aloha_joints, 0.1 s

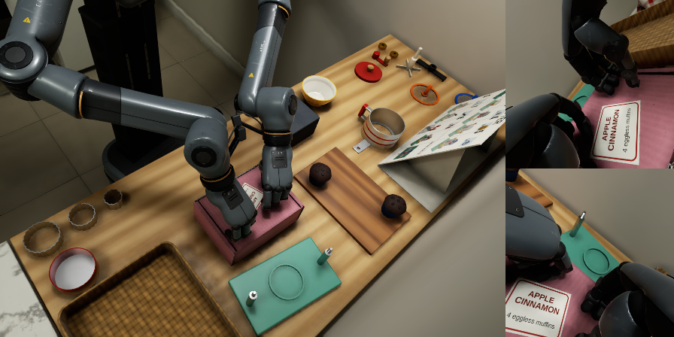R joints 40 63 -46 93 56 -63 46, 636 -320 95, -17 7 -98, 97 -13 -18, 26, tips 17 26 124, 25 68 125, 6 69 125, -14 68 121. L joints 84 1 -99 48 71 -28 39, 655 -218 74, 6 -6 -100, -73 68 -9, 14, tips 16 -26 107, 26 -67 110, 6 -44 75, -13 -41 67. Torso joints 726. Base. Camera 819 -636 819, -26 51 -82, 78 62 13
[1.471, 0.013, -1.719, 0.834, 1.245, -0.494, 0.682, 0.14, 0.016, -0.026, 0.107, 0.026, -0.067, 0.110, 0.006, -0.044, 0.075, -0.013, -0.041, 0.067, 0.692, 1.101, -0.811, 1.625, 0.971, -1.107, 0.807, 0.27, 0.017, 0.026, 0.124, 0.025, 0.068, 0.125, 0.006, 0.069, 0.125, -0.014, 0.068, 0.121, 0.726, 0.000, 0.000, 0.000]

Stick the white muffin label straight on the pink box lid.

[1.448, -0.069, -1.714, 0.704, 1.303, -0.476, 0.599, 0.16, 0.017, -0.024, 0.109, 0.026, -0.067, 0.109, 0.006, -0.044, 0.074, -0.013, -0.040, 0.066, 0.693, 1.078, -0.823, 1.585, 0.993, -1.104, 0.788, 0.32, 0.017, 0.026, 0.124, 0.026, 0.073, 0.126, 0.006, 0.072, 0.128, -0.015, 0.069, 0.121, 0.725, 0.000, 0.000, 0.000]
